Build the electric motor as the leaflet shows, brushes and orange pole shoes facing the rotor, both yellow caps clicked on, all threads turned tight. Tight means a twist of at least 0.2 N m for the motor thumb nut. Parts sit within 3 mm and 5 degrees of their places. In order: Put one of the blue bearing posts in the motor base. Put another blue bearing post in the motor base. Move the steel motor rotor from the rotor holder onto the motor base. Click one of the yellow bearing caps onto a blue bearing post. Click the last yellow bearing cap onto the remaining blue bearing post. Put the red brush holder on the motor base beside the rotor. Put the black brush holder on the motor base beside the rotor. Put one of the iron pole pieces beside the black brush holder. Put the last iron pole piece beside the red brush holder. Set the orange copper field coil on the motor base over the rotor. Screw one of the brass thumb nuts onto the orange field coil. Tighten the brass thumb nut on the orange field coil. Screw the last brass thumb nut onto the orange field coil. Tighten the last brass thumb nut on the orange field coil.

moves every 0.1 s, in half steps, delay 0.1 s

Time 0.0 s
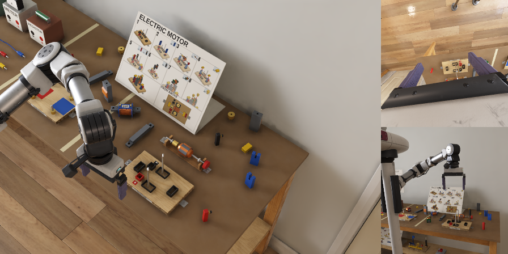C551 R456779425500600500417500556110e417746502

hold
B500499500
B502495499
B504489498
B506484497
B507479497
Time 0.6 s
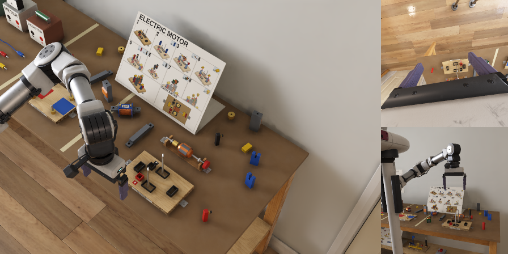C551 R457779424500600500417500556110e419746501

B509474496
B510469496
B511465495
B512462494
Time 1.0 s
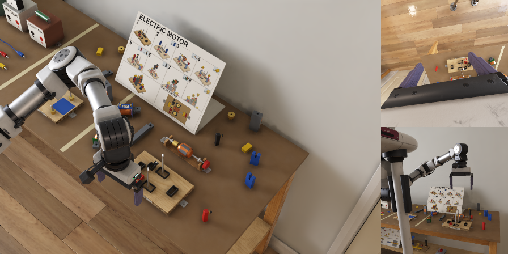C551 R468779420500600500418500557110e430746497

B514459493
B515457493
B515455493
B515454493
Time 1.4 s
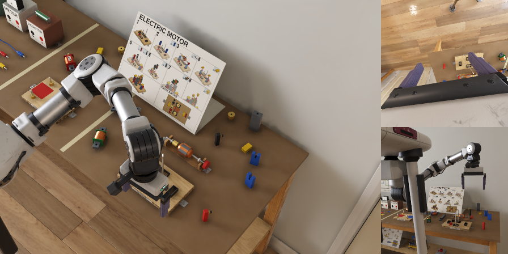C551 R483779413500600500419500558110e449746490

B515454493
B515455493
B515456493
B515457494
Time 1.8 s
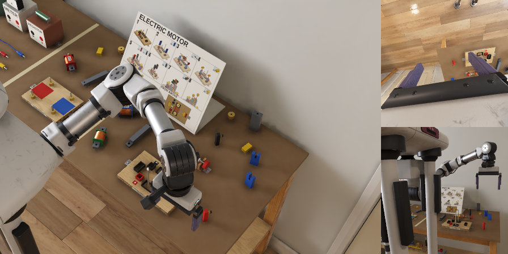C551 R504779403499600500420500560110e469746482

B514459494
B512463494
B511467494
B510470496
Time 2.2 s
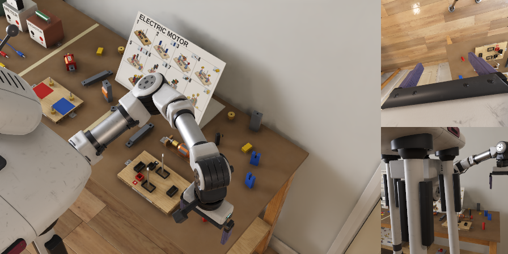C551 R522779395499600500421499561110e488746475

B509474496
B507479497
B505485497
B503491499
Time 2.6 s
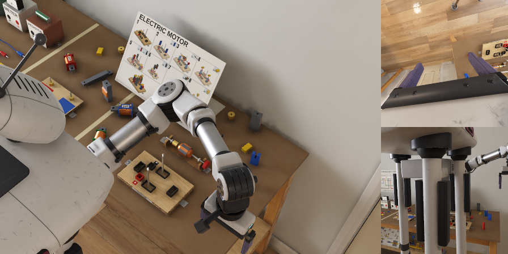C551 R533779390499600500422499562110e500746469

B501496499
hold
hold
hold
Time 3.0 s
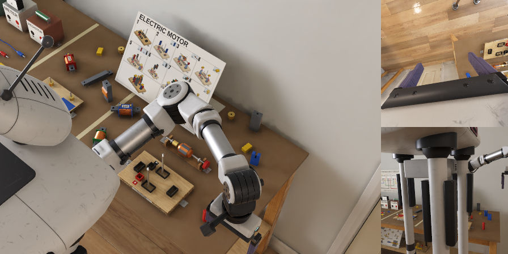C551 R535779388499600500422500563110e503746468

hold
R508500525500490500460
R519500553500480500460
R529500586500466500460
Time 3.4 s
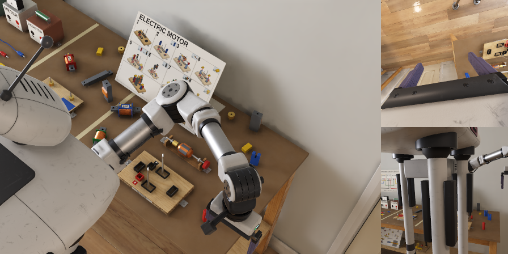C551 R536779391500600500419500559110e502746469

R535500607500456500500
R541500623500450500460
R543500625500450500460
R543500625500450500466
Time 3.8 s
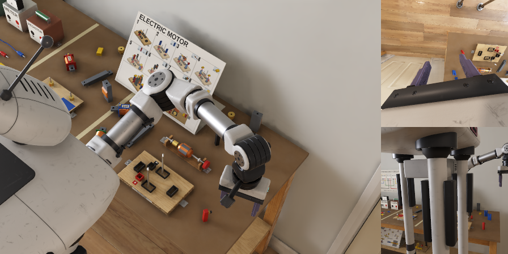C551 R543779414499600500405500532070e492747480

R543500625502450500500
R543500627502450500500
R541500627502450500500
R541500627502450498500
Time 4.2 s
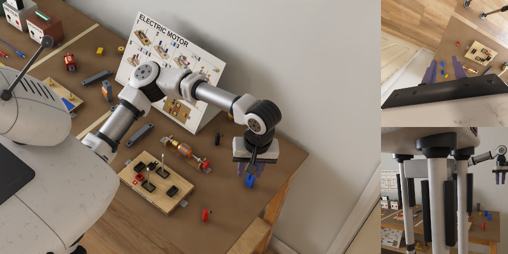C551 R550779436499600500400499502036e483748488

R543502625502450498500
R543512623500450500500
R540526619500452500500
R538550611502456498500
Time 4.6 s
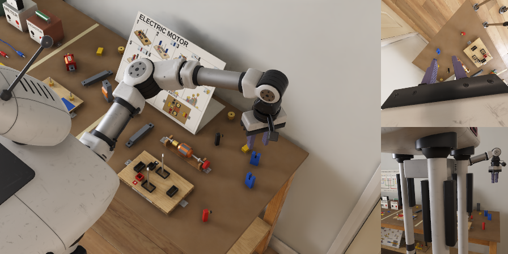C551 R558780462499600500406499467036e478749491

R534574597502462498500
R529598576500470500500
R521616554500478500500
R513626533502486500500
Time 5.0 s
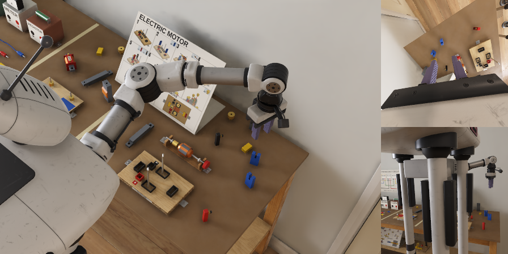C551 R565797484499600499420499440036e478755494

R508630517502492498500
R504632506
R502632502e499572510
R500630500
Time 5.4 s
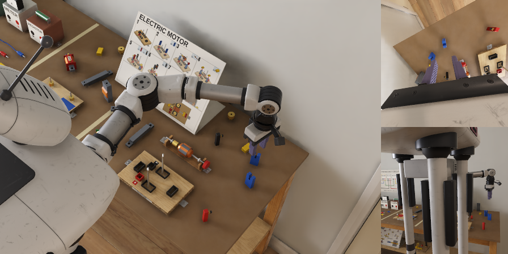C551 R566823487500600500423500436036e477768497

R500622500
R500596500
R500566498
R500534498
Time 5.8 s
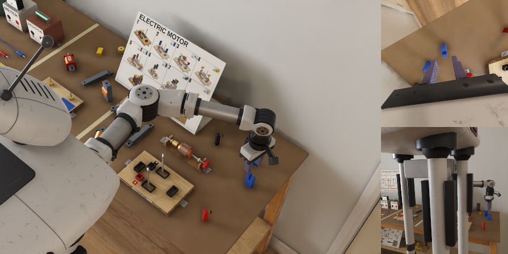C551 R566844487500600500423500436036e477781498

hold
hold
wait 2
R504518500500502500500
R506536497
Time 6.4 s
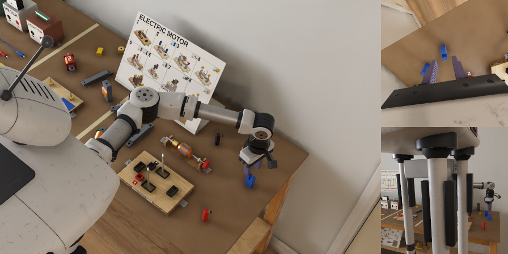C551 R566848487500600500423500436036e477783498

R504548498
R502546500
R500542500
R500536500
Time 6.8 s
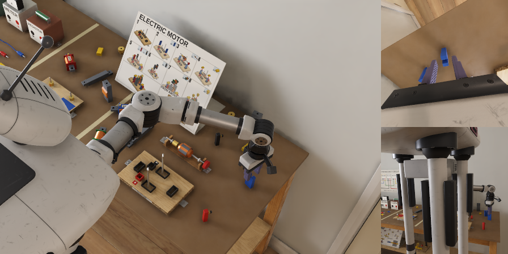C551 R567857487500600500422500437036e478787497

R498524500
hold
hold
R502498500500500500464
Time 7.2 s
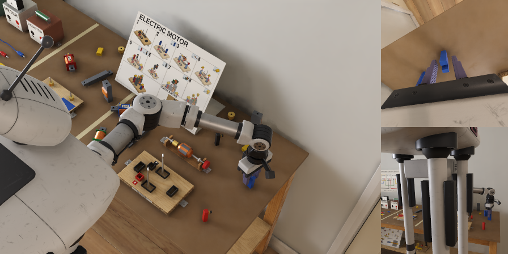C551 R567862486500600500422500437036e478789496

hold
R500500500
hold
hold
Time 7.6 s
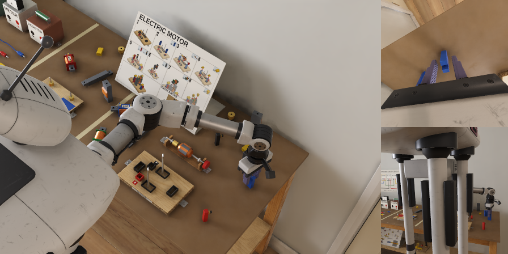C551 R567862486500600500422500437030e478789496

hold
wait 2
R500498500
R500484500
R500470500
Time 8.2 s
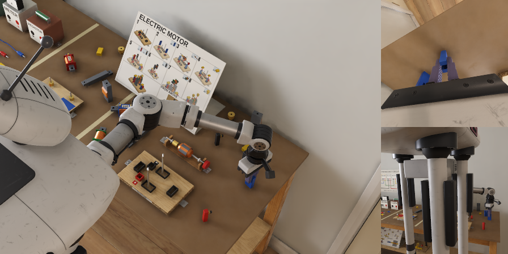C551 R567862486500600500422500437013e478789496

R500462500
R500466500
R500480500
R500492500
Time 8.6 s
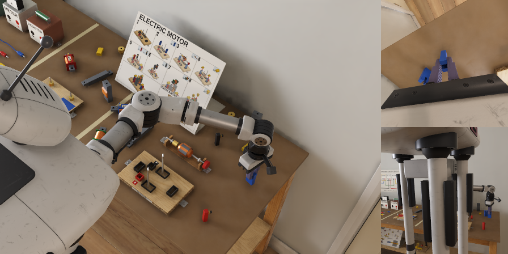C551 R567856486500600500422500437014e478786497

hold
hold
R486488497500510500500
R465478493500522500500
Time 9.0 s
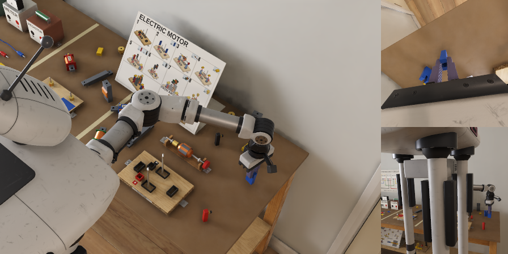C551 R567854486500600500422500437013e478785497

R431476490500540500500
R404484484500554502500
R386492482498564502500e403496536
R382498480498568502500e398504531
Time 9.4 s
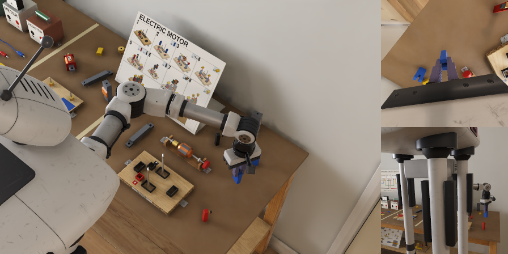C551 R552850484500600501407500464013e467782502

R380500480498570502500e394500525
R380500480498570502500
R378502480498570500500
R380502480498570500500
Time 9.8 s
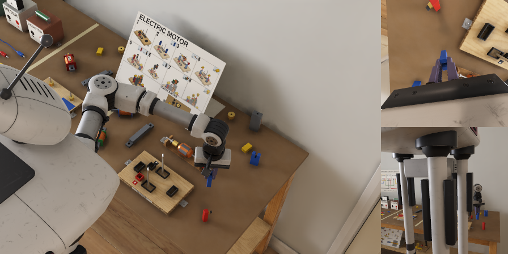C551 R527850479500600499401500512013e445782507

R384500480498568502500
R392500481498564502500
R414502485498550502500
R441502491498534500500
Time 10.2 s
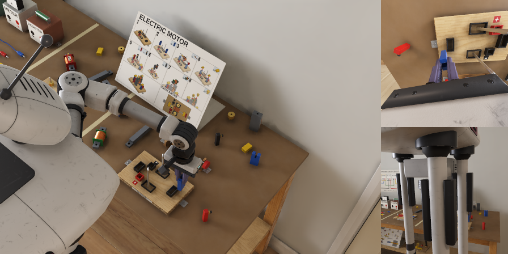C551 R505850475500600498416501555013e424779507

R469502495498518500500
hold
hold
hold
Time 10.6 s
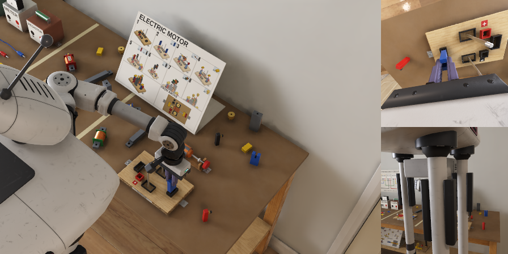C551 R499850474500600497423502564013e416778506

hold
R502500500
R502502498
R502506498
R500510500
R500510500
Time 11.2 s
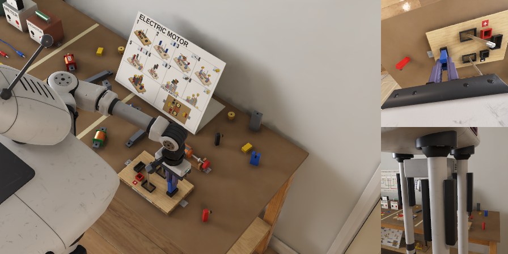C551 R500850473500600497423502564013e416779506

R500510500
R500510500
R500512500
R500512500
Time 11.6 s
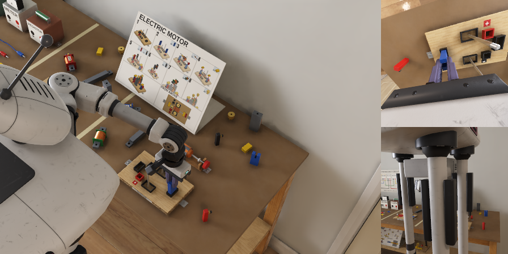C551 R500852474500600497423502564013e416780506

R500512500e502510500
R500510500e500510500
R500508500e500508500
Re502502500
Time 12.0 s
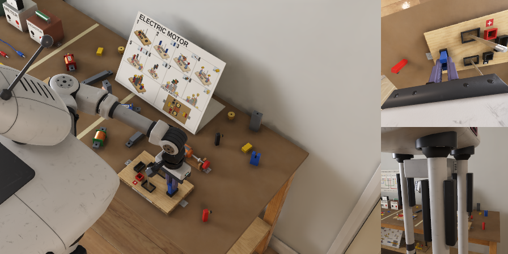C551 R500855474500600497423502564013e416781506

hold
hold
R500502500
R500500500500500500510
R500500500500500500507
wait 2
